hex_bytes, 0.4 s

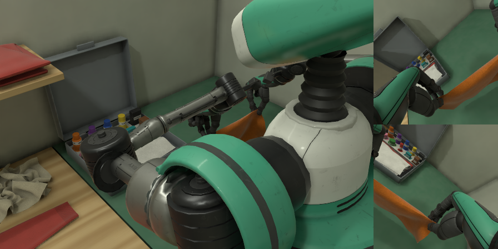R 215 617 990, -1 100 0, -69 -1 72, 2, tips 15 29 125, 24 46 124, 7 48 126, -10 43 56, -22 41 51. L 57 618 864, 0 100 2, 58 1 -81, 0, tips 15 -30 124, 24 -46 124, 6 -45 124, -10 -43 56, -22 -42 51. Base. Camera 789, 0 56 83, 100 0 0

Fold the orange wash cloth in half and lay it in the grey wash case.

9CE8AE73780482F804FFF80080080080080080080080080080080080080080080062A7AA7237FA8227C4FFF800800800800800800800800800800800800800800800800800800
